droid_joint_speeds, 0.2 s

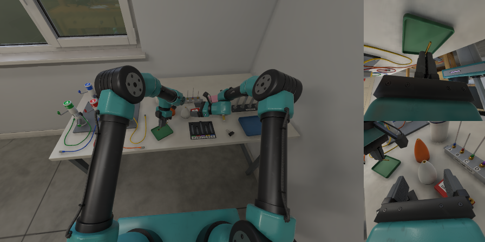R joints 9 55 83 75 50 44, 717 -138 85, 40 85 -34, 91 -42 0, 80. L joints -19 60 87 -23 68 167, 622 74 64, -36 21 -91, -75 -64 15, 3. Camera 48 -6 739, 66 -5 -75, -7 -100 0

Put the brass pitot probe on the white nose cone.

[0.00, 0.00, 0.00, 0.00, 0.00, 0.00, 0.15, -0.03, -0.26, 0.10, 0.22, -0.40, -0.30, 1.00]
